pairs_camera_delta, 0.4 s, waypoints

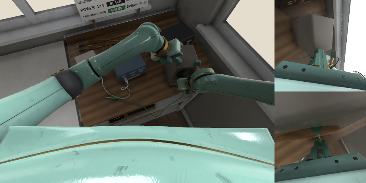R 229 -31 653, -4 3 100, 100 -7 4, 13. L 179 -131 546, 71 21 67, 70 -11 -71, 0. Base. Head 0 66. Camera 1409, 0 -41 -91

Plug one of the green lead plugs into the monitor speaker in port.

R: position x=+1 y=-9 z=+5 rotation rx=+1.1 ry=+0.0 rz=+0.2 grip=-13 | L: position x=+1 y=+5 z=+12 rotation rx=-0.4 ry=-1.0 rz=+0.6 grip=+1 | base forward=+0 left=+0 turn_left=+0.0
